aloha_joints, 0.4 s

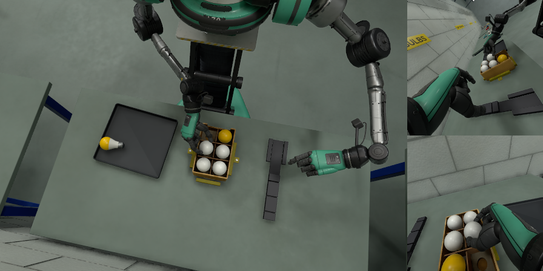R joints -7 14 -41 116 -25 -53 97, 401 32 963, 35 62 -70, 87 -49 1, 26, tips 15 18 124, 15 74 125, 6 45 62, -10 42 56, -22 42 51. L joints 8 61 -6 81 121 -80 -88, 413 363 1033, 11 -36 -93, -23 90 -38, 43, tips 15 -7 124, 15 -86 126, 7 -44 74, -10 -40 66, -21 -39 59. Torso joints 418. Base. Camera 651 85 1941, -28 -6 -96, -20 98 -1
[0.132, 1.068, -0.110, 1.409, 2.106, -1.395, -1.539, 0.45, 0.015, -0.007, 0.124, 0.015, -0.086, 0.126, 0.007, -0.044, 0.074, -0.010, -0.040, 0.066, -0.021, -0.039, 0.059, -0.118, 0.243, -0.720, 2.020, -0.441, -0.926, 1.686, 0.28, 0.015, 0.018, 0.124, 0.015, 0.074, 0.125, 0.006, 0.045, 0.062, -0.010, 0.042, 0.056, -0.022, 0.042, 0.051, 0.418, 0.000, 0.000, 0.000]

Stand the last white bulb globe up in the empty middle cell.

[0.132, 1.068, -0.110, 1.409, 2.105, -1.396, -1.539, 0.45, 0.015, -0.007, 0.124, 0.014, -0.087, 0.126, 0.007, -0.044, 0.074, -0.010, -0.040, 0.066, -0.022, -0.039, 0.059, -0.121, 0.242, -0.720, 2.017, -0.444, -0.923, 1.688, 0.12, 0.015, 0.030, 0.122, 0.016, 0.062, 0.123, 0.006, 0.045, 0.063, -0.011, 0.042, 0.056, -0.022, 0.042, 0.051, 0.418, 0.000, 0.000, 0.000]
